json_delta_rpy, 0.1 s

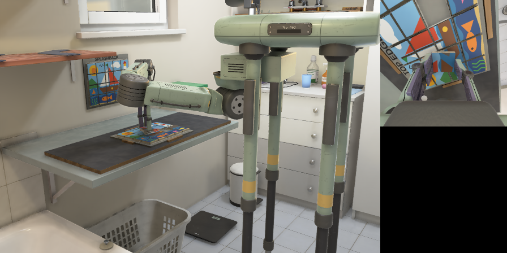R 635 -47 73, 0 0 -100, -84 54 0, 46. Base. Camera -276 1239 490, 46 -85 -26, -88 -47 -2

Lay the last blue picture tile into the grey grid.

{"arm": {"position": {"x": -9.7, "y": -22.9, "z": -0.1}, "rotation": {"roll": 0.0, "pitch": 0.1, "yaw": 5.2}, "grip": 0.32}}
